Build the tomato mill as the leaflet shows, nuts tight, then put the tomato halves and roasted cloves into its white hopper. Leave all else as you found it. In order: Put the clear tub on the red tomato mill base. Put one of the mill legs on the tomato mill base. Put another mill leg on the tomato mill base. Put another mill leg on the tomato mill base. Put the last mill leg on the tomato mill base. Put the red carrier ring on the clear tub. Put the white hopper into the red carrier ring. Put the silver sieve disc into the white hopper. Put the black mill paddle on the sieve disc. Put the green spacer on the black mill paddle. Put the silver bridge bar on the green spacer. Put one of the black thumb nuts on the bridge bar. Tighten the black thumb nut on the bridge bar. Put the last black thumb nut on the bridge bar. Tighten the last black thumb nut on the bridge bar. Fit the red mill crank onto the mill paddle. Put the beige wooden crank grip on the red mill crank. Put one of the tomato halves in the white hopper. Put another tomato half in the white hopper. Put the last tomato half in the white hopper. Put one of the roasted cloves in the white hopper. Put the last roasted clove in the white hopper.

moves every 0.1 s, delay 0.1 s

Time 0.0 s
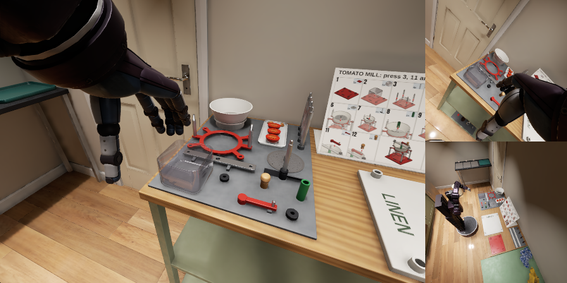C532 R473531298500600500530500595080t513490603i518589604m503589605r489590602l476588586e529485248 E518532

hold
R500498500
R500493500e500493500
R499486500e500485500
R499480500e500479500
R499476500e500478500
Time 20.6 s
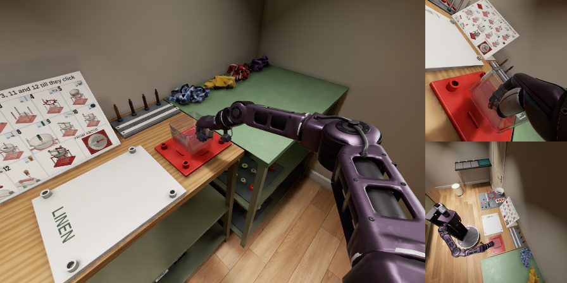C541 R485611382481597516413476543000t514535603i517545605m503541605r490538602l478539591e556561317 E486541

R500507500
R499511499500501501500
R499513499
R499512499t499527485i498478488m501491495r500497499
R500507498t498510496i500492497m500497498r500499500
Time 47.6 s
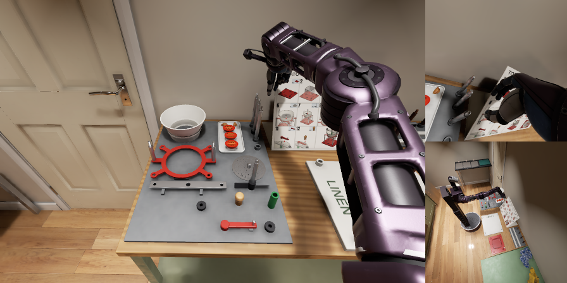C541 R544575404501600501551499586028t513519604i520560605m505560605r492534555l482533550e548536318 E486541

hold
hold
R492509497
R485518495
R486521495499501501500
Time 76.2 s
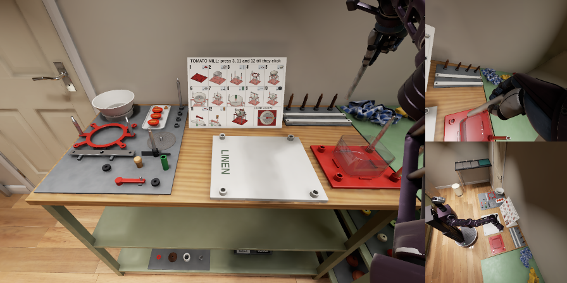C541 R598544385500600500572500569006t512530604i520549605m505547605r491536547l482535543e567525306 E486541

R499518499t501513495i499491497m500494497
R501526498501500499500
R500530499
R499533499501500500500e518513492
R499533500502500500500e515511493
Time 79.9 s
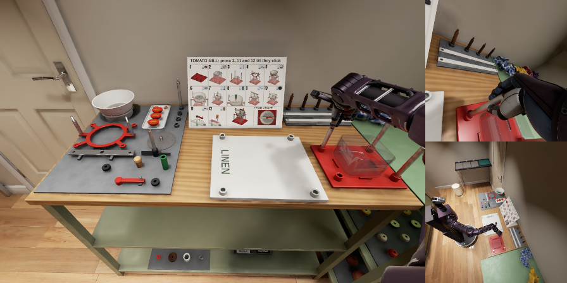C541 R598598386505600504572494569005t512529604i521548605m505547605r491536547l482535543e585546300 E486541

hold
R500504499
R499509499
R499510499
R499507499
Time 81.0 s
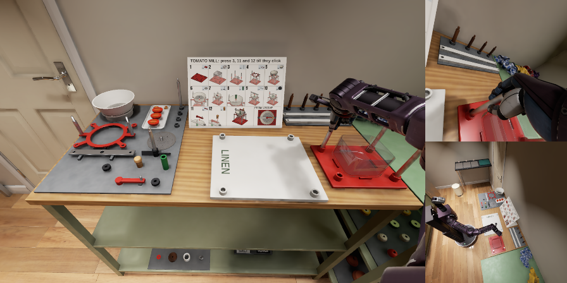C541 R598601386505600504572494569005t512530604i521548605m505547605r491536547l482535543e585547300 E486541

hold
Rt503514496i497491497
hold
Rt502510497i498493498m500495498
Rt501504499i500497499m500498499
Rt500499500i501501500m500501500
Rt500497500i501503500m500503500
Rt500495499i500505499m500505499
Rt500490499i500511499m500512499r500498502l500499503
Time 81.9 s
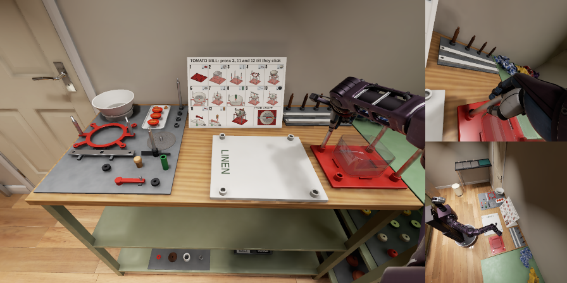C541 R598600386505600504572494569010t512527605i521551606m505550605r491536547l482535543e585547300 E486541

Rt500492500i499509500m500510500r500498503
Ri499506500m500507501r500498506l501498505
Rl500500503
Rt501500500l500500503
R499497499m500499500r500500502l500500501
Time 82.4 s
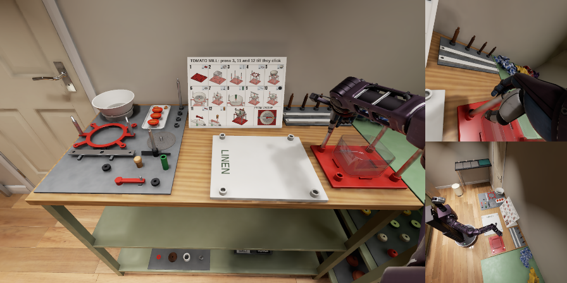C541 R598600386505600504572494569029t512519605i520560605m505560605r491534553l482534548e585547300 E486541

R499487499r500500502l500500501
R499475499l501500501
R499464498
R499456498e498482498
R499450499r500500501
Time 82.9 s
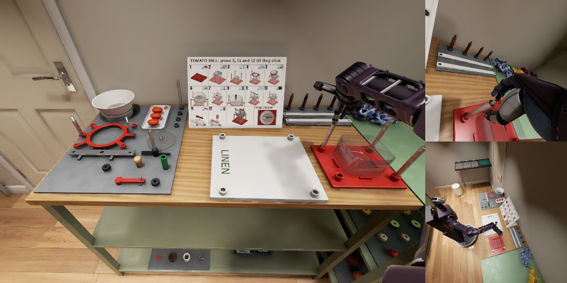C541 R598586386505600504572494569028t513519604i520560605m505559605r491534555l482533549e585542299 E486541

R499448499l500499501
R499449499
R499451499
R499459499
R499470499
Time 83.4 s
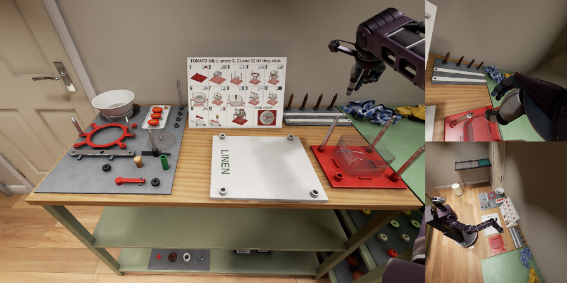C541 R598561386505600504572494569028t513519604i520560605m505559605r491534556l482533550e580532300 E486541

R499484499
hold
hold
hold
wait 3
R499500499
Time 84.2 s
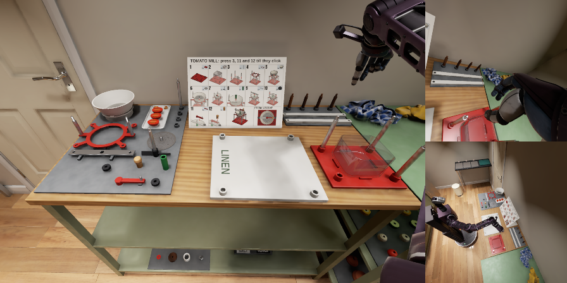C541 R598557386505600504572494569028t513519604i520560605m505559605r491534556l482533550e578531301 E486541

hold
hold
hold
B503501503
B511504513
B522508526
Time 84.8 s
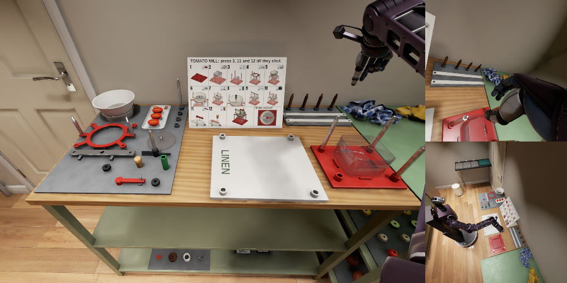C541 R598557386505600504572494569028t513519604i520560605m505559605r491534556l482533550e577531303 E486541

B534512540
B544516551
B552519560
B557522567
B559523571
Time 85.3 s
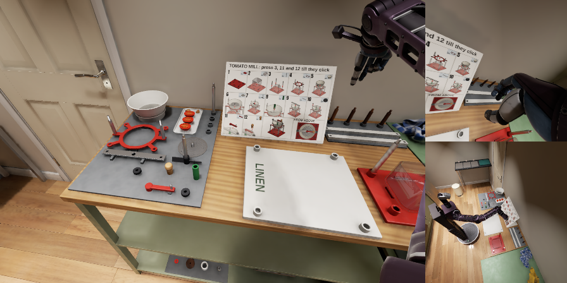C541 R597557386505600504572494569028t513519604i520560605m505559605r491534556l482533550e573531306 E486541

B559523571
B558523569
B554521563
B548518556
B539514546
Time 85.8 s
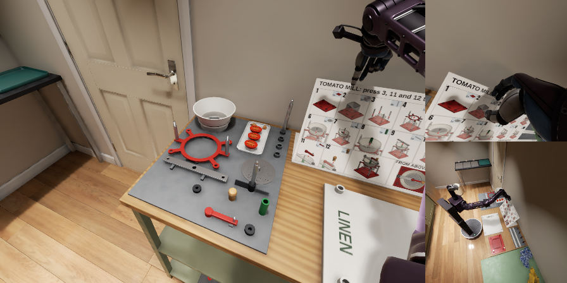C541 R598557385505600504572494569028t513519604i520560605m505559605r491534556l482533550e576531304 E486541

B528510534
B517506520
hold
hold
hold
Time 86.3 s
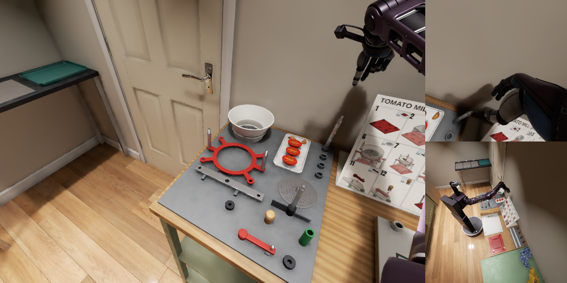C541 R599557385505600504572494569028t513519604i520560605m505559605r491534556l482533550e580531300 E486541

hold
hold
hold
hold
hold
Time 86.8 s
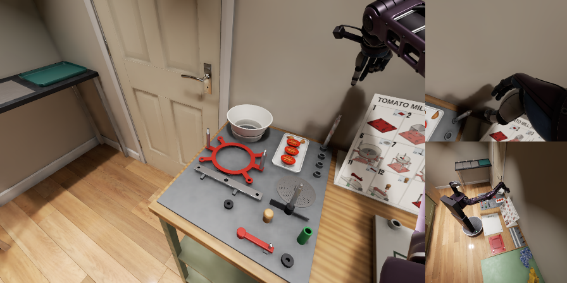C541 R598557386505600504572494569028t513519604i520560605m505559605r491534556l482533550e578531301 E486541

R503511501499500501500
R506524505498500502500
R509534507498500503500
R508537506498500503500
R506536503499500502500
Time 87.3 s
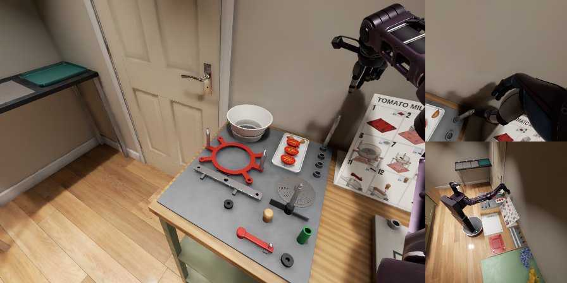C541 R601568388502600501572498569028t513519604i520560605m505559605r491534556l482533550e577537304 E486541

R502532501500500501500
R500526499
R499521498
R499512499
hold
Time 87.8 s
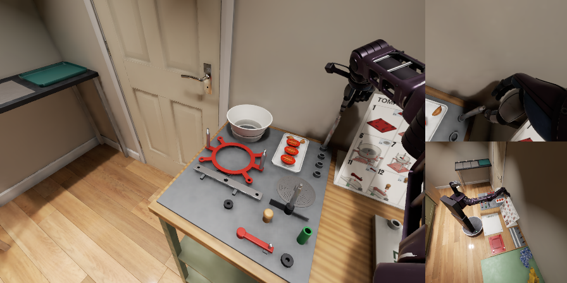C541 R602583389500600500572500569028t513519604i520560605m505559605r491534556l482533550e579543304 E486541

hold
hold
R499499498
R499501498
R499511499
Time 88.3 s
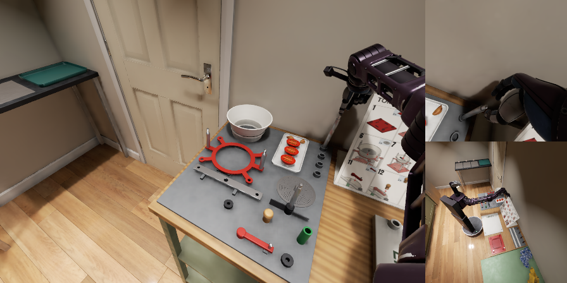C541 R602584389500600500572500569028t513519604i520560605m505559605r491534556l482533550e579543304 E486541

R498522499
R499530499e501509501
R499533499
R498529499
R499522498
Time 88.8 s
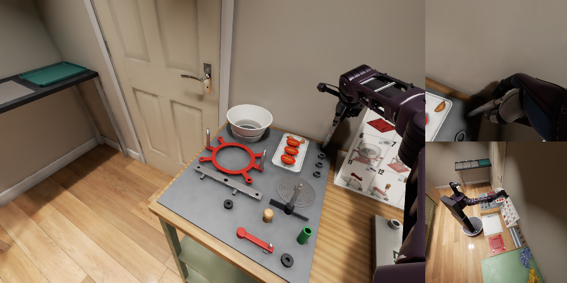C541 R602598389500600500572500569028t513519604i520560605m505559605r491534556l482533550e579547305 E486541

R499511498
R499504498
hold
hold
Rt500505500i500496500m500495500
hold
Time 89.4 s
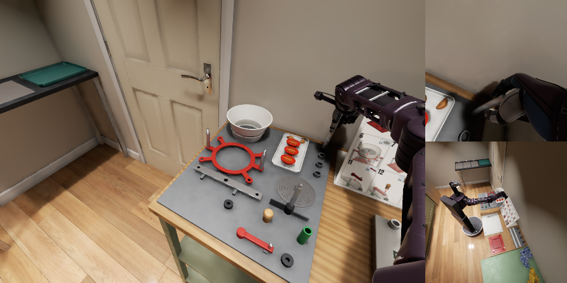C541 R602602389500600500572500569028t513519604i520560605m505559605r491534556l482533550e580550305 E486541

Rm500495500
Rt500504500i500496500m500495500
Rt500504500i500496500m500495500
Rm500495500
Rt500504500i500496500m500495500
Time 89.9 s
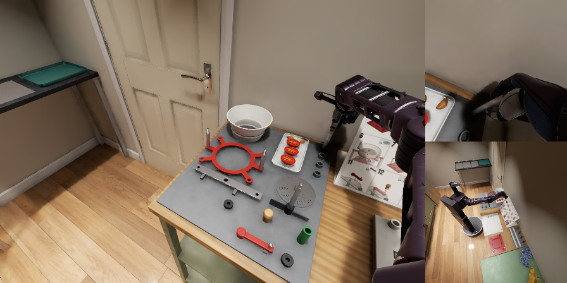C541 R602602389500600500572500569014t513526604i520553605m505551605r491534556l482533550e580550305 E486541

Rt500504500i500496500m500495500
Rt500503500i500496500
Rt499499500i500496500m500500499
R499497499i500495500
R499489499t500506498i500499499m500496498r500500499
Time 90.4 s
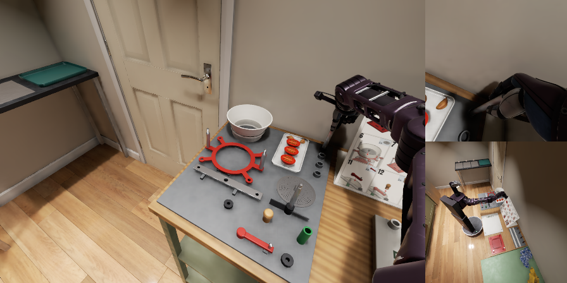C541 R602602389500600500572500569009t513526605i520549605m505548606r491534556l482533550e580550305 E486541

R499479499t501514496i499498499m500493498r500500498l500501498
R499467498t502513497i499499499m500494499l501500498
R499459498t501512497i499497499m499494498r500500497
R499452498t501512497i499495498m499493497l501501498
R499449498t501513496i499493498m499492496r500500498l501500498
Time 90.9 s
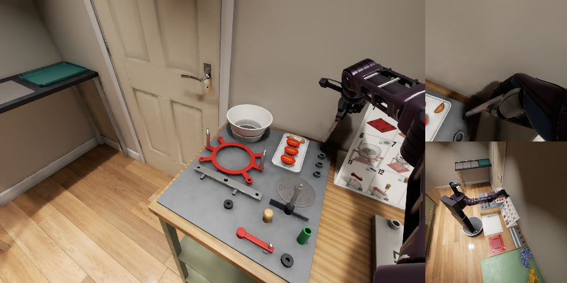C541 R602587389500600500572500569007t514529605i520550606m505547606r491534553l482533548e579543304 E486541

R497447497t501514495i499493497m499491496r500500498
R494447495t501515494i499492497r500500498l500500498
R491448492t500515494r500500498e490474500
R489449489i499493498m500492496r500500498l500500498
R488450488r500501498l500500498
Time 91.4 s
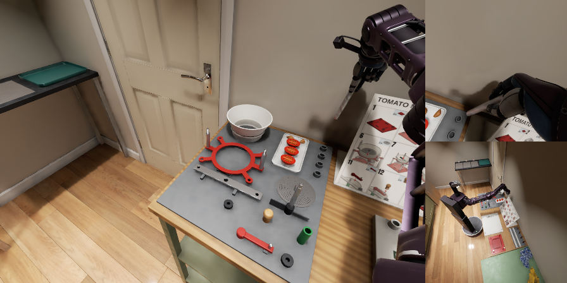C541 R600560387500600500572500569005t514530604i520549605m504546605r492533550l482533545e574531304 E486541

R488453489500499500500e485475499
R489462491e484474499
R492471493t499513495i498492496r500501498l500501499e484481500
R496484495e491490501
hold
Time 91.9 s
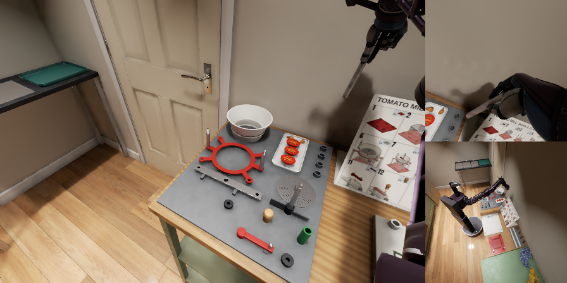C541 R595540383500600501571500570004t514530604i521549605m504545605r492535548l482534543e567520304 E486541

hold
hold
hold
B497500494
B493501484
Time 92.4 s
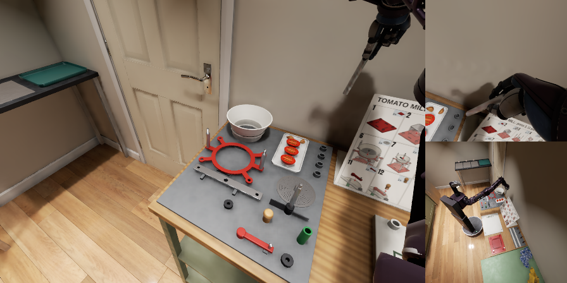C541 R595540383500600500571500570004t514530604i521549605m504545605r492535547l482534543e568520303 E486541

B488502472
B483503461
B478503450
B475504441
B472505434
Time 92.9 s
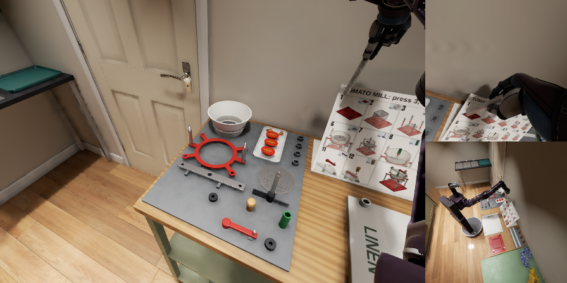C541 R595540383500600500571500570004t514530604i521549605m505545605r492535547l482534543e570520300 E486541

R498499498 B469506428
B467506423
Rt498513496m500493496r500501500l500501500 B467506421
B466506420
B466506421
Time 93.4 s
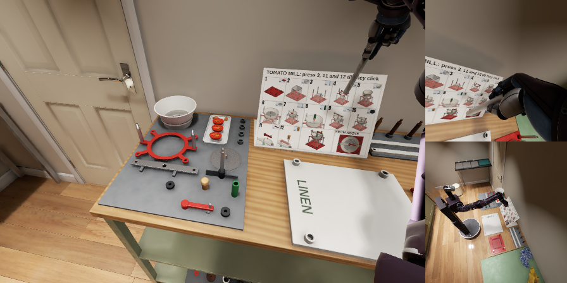C541 R595540383500600500571500570004t514530604i521549605m505545605r492535547l482535543e570520299 E486541

B468506425
B470506429
B473505437
B476504444
B480503453
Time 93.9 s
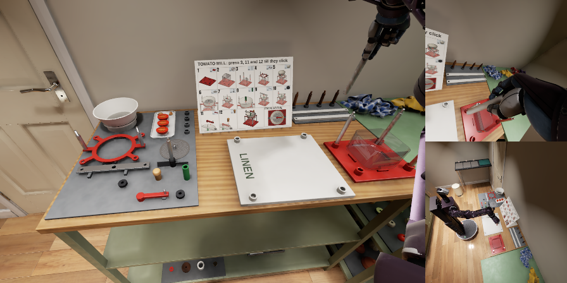C541 R595540383500600501571500570004t513530605i521549604m505545605r492536547l482535543e569520301 E486541

B484502463
B489501474
B494501486
hold
hold
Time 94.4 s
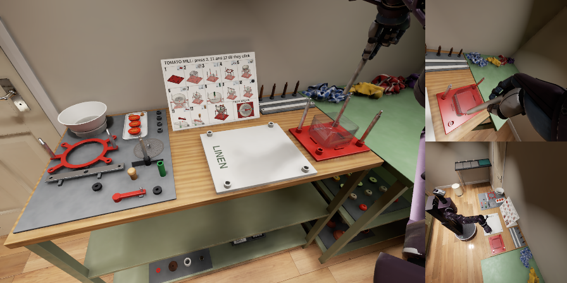C541 R595540383500600501571500570004t513530605i521549604m505545605r492536547l482535543e567520304 E486541

hold
hold
hold
hold
hold
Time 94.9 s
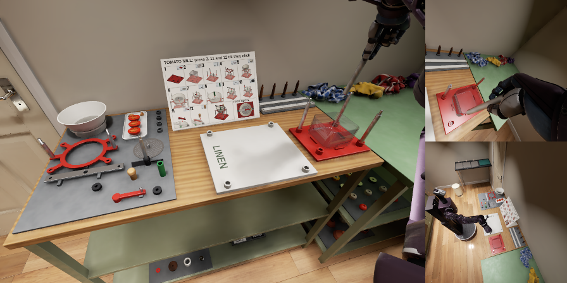C541 R595540383500600500571500570004t513530605i521549604m505545605r492536547l482535543e567520304 E486541

hold
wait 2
R499499498500500499500
R499501498
R499509498501500499500
R499519498501500498500
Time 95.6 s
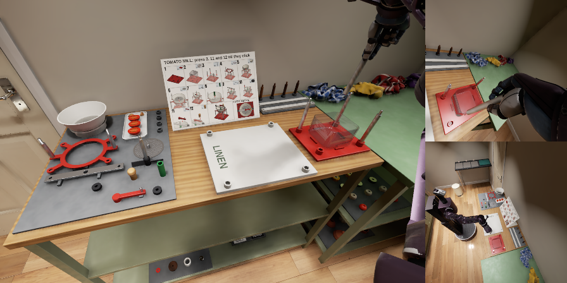C541 R595540383501600500571499570004t513530605i521549604m505545605r492536547l482535543e568520303 E486541

R499529497501500498500
R499536497501500498500
R499544498501500498500
R498548498501500498500e518517493
R498551498501500499500e516520495
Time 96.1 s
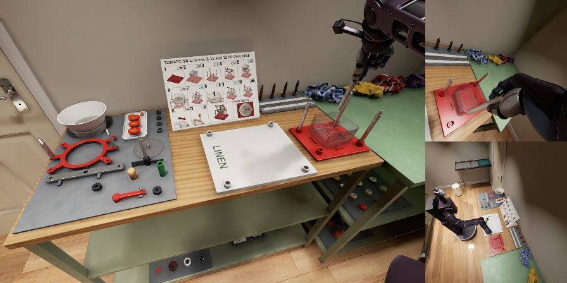C541 R595560383505600502571495570004t513530605i521549604m505545605r492536547l482535543e581528297 E486541

R499548498501500499500e513523498
R499545498e510523500
R499537499e507521500
R499528499
R499520499
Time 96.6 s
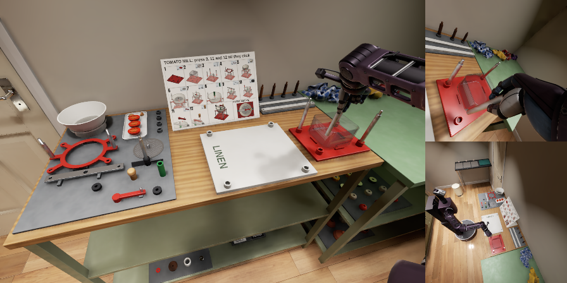C541 R595584382507600503572493570004t513530605i521549604m505545605r492536547l482535543e586539297 E486541

R499514499
R499510498
R499509498
R499509499e502510500
R499508499e502510500
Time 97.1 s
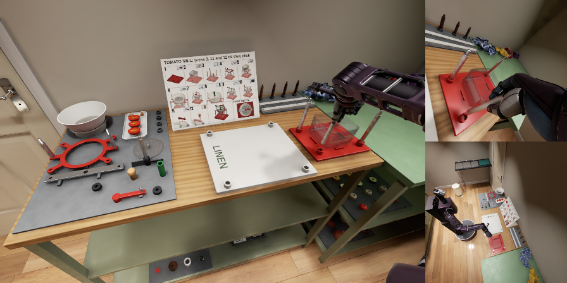C541 R595591382507600503571493570004t513530605i521549604m505545605r492536547l482535543e586542297 E486541

R500508499e501505499
R499504499
hold
hold
hold
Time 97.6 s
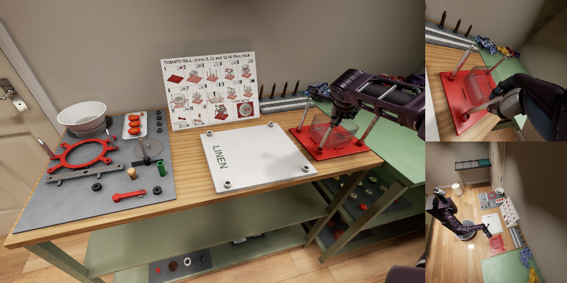C541 R595594382507600503571493570004t513530605i521549604m505545605r492536547l482535543e587543297 E486541

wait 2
R499499499499500500500
R499499499498500500500
R499499499498501500500
R499499499498501500500
R499499499498500500500
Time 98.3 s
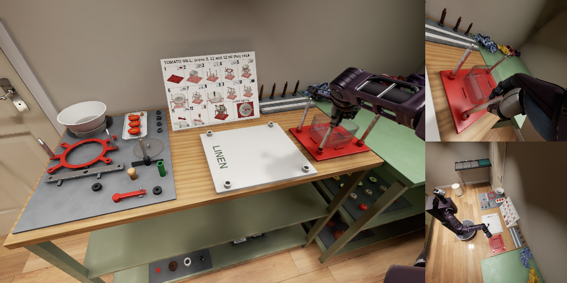C541 R595594382507600500572495569004t513530605i521549604m505545605r492536547l482535543e586543298 E486541

R498499499498500500500
R499500499
R499500499499500500500
hold
hold
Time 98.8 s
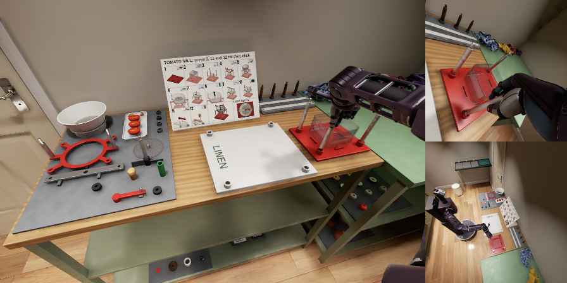C541 R595594382506600497572497569004t513530605i521549604m505545605r492536547l482535543e584543300 E486541

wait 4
R499502498
R499505498
R499507499
R499507499
R499504499
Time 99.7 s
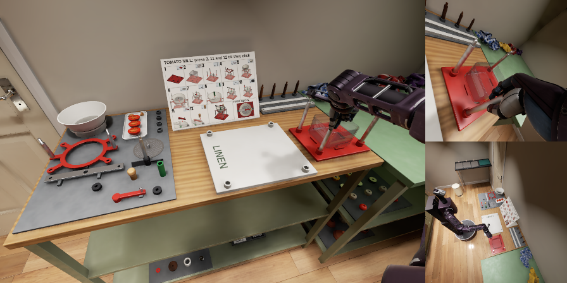C541 R595597382506600497572497569004t513530605i521549604m505545605r492536547l482535543e584544300 E486541

hold
hold
R499504498
R499509499
R499510499
R499507499
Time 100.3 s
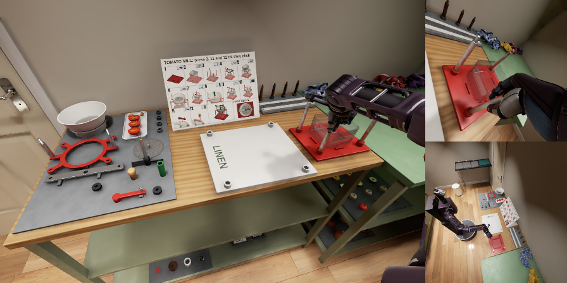C541 R595600382506600497572497569004t513530605i521549604m505545605r492536547l482535543e584545300 E486541

hold
R499504499499500500500
hold
hold
R499499499
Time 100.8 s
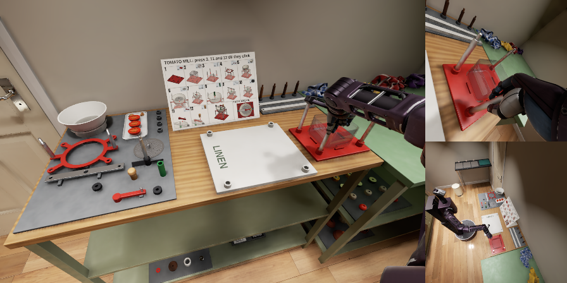C541 R595601383507600497572497569004t513530605i521549604m505545605r492536547l482535543e584546301 E486541

R499496499
R499496499
R499496499
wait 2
Rt500507498i498496499m500496498
Rt500501500i500500501m500500499
Rt500498500i500502500m500502500
